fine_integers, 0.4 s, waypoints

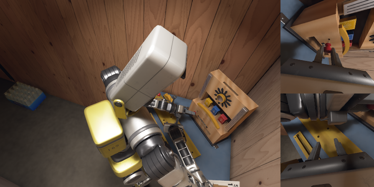R 325 16 61, 36 56 -75, 84 -54 0, 44. L 476 6 95, 79 -54 -29, -2 -50 87, 24. Base. Camera -68 -329 1018, 27 55 -79, 89 -45 -1
32518,1608,6110,-23318,-12685,-8862,4435,47612,609,9474,19070,5275,9581,2402,0,0,0

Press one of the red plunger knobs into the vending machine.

32525,1617,6137,-23318,-12684,-8862,4435,48290,806,9571,19066,5293,9572,0,9,2,1
